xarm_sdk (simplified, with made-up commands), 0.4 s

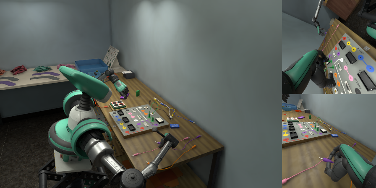R 499 -175 867, -20 44 -88, 79 60 12, 0, tips 18 35 106, 19 56 108, 6 45 63, -10 41 56, -22 41 51. L 434 290 1003, 42 4 -91, -9 100 1, 25, tips 17 -19 107, 17 -75 108, 6 -43 74, -10 -40 66, -21 -39 60. Base. Camera -35 -1048 1667, 38 83 -41, 91 -41 0
right.set_servo_cartesian([499.4, -175.1, 867.3, 171.9, -27.5, 131.3])
right.set_gripper_position(2)
right.move_thumb(17.8, 35.2, 105.9)
right.move_index(18.6, 56.4, 107.6)
right.move_middle(6.4, 44.6, 62.6)
right.move_ring(-9.7, 41.2, 56.2)
right.move_little(-21.5, 41.2, 50.9)
left.set_servo_cartesian([433.7, 290.4, 1002.7, 179.7, 24.8, -175.2])
left.set_gripper_position(219)
left.move_thumb(16.5, -19.2, 106.7)
left.move_index(16.6, -74.6, 107.7)
left.move_middle(6.4, -43.2, 74.2)
left.move_ring(-9.8, -39.9, 65.7)
left.move_little(-21.4, -38.7, 59.9)
base.move(0.0, 0.0, 0.0)

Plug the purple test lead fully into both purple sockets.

right.set_servo_cartesian([540.2, -158.9, 935.8, 151.6, -24.9, 140.4])
right.set_gripper_position(0)
right.move_thumb(19.9, 45.2, 100.8)
right.move_index(20.7, 47.4, 102.6)
right.move_middle(6.4, 44.5, 62.6)
right.move_ring(-9.8, 43.0, 55.4)
right.move_little(-21.0, 41.0, 51.0)
left.set_servo_cartesian([433.9, 290.3, 1002.5, 179.7, 24.7, -175.2])
left.move_thumb(15.7, -19.3, 106.3)
left.move_index(16.2, -75.0, 107.0)
left.move_middle(6.3, -43.2, 73.6)
left.move_ring(-9.8, -39.9, 65.6)
left.move_little(-21.2, -38.6, 59.9)
